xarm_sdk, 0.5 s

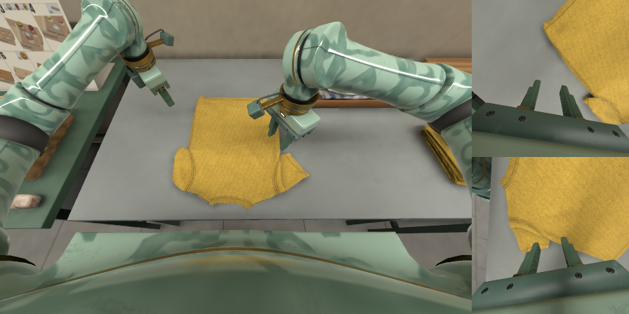R 399 -113 919, -1 2 -100, 85 53 0, 42. L 558 218 915, 14 -5 -99, -81 -57 -9, 39. Base. Head 0 63. Camera 165 0 1270, 45 0 -89, 0 -100 0
right.set_servo_cartesian([398.6, -113.0, 918.7, 180.0, -1.1, 122.3])
right.set_gripper_position(322)
left.set_servo_cartesian([557.8, 218.1, 914.5, -175.1, -7.0, -55.4])
left.set_gripper_position(303)
base.move(0.0, 0.0, 0.0)
head.move(0.0, 62.9)

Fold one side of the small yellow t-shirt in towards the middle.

right.set_servo_cartesian([378.9, -33.3, 907.5, 180.3, 0.1, 140.0])
right.set_gripper_position(345)
left.set_servo_cartesian([599.3, 192.7, 899.7, -173.5, -9.0, -37.2])
base.move(0.1, 0.0, 0.0)
